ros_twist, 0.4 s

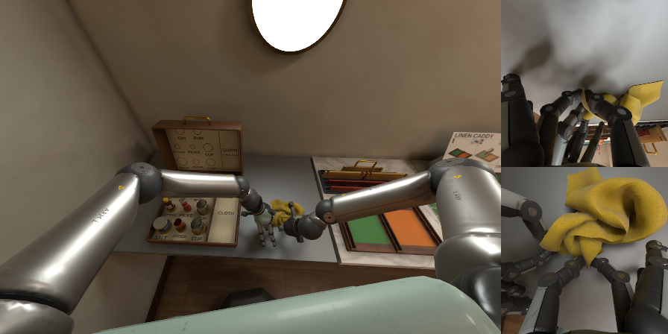R 412 -213 22, 40 8 -91, 13 -99 -3, 0, tips 0 -7 146, 23 93 137, 0 9 147, -23 91 138. L 435 -152 20, -9 -43 -90, 94 -33 7, 0, tips 0 5 144, 23 -95 135, 0 -7 147, -23 -90 139. Base. Head -8 48. Camera 133 -12 766, 66 -9 -75, -14 -99 0

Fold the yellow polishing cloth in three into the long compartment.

right_twist: {linear: {x: 0.000, y: 0.000, z: 0.000}, angular: {x: 0.00, y: 0.00, z: 0.00}}
right_gripper: {position: 0.000}
right_thumb: {thumb_x: 0.000, thumb_y: 0.000, thumb_z: 0.000}
right_index: {index_x: 0.000, index_y: -0.021, index_z: 0.011}
right_middle: {middle_x: 0.000, middle_y: 0.000, middle_z: 0.000}
right_ring: {ring_x: 0.000, ring_y: -0.013, ring_z: 0.009}
left_twist: {linear: {x: 0.000, y: 0.000, z: 0.000}, angular: {x: 0.00, y: 0.00, z: 0.00}}
left_gripper: {position: 0.000}
left_thumb: {thumb_x: 0.000, thumb_y: 0.000, thumb_z: 0.000}
left_index: {index_x: 0.000, index_y: 0.005, index_z: 0.003}
left_middle: {middle_x: 0.000, middle_y: 0.000, middle_z: 0.000}
left_ring: {ring_x: 0.000, ring_y: 0.003, ring_z: 0.002}
cmd_vel: {linear: {x: 0.000, y: 0.000}, angular: {z: 0.000}}
head: {pan: 0.00, tilt: 0.00}
